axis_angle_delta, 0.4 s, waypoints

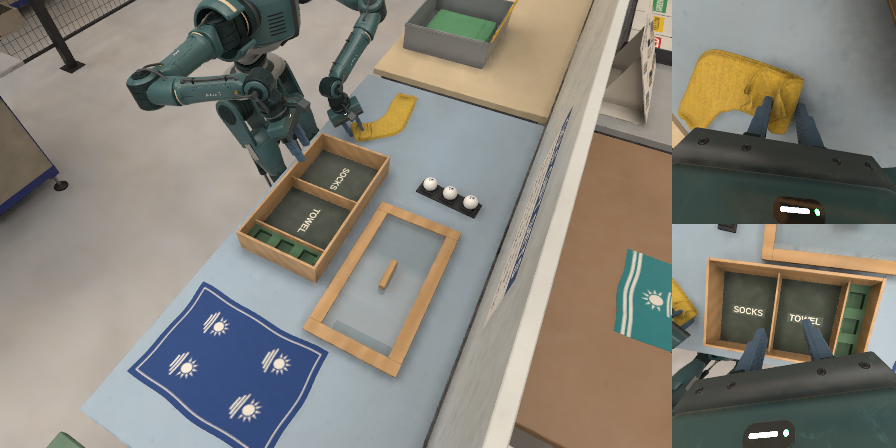R 436 -422 250, 39 15 -91, 35 -94 0, 50. L 405 -44 22, 30 28 -91, -68 -61 -41, 33. Base. Camera 921 -1100 1009, -30 53 -80, 88 48 -2

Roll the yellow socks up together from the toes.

right position: 0.0 0.0 0.0
left position: 0.4 0.4 -0.6; rotation: 0.03 -0.80 -0.60 0.2; gripper: 1.5
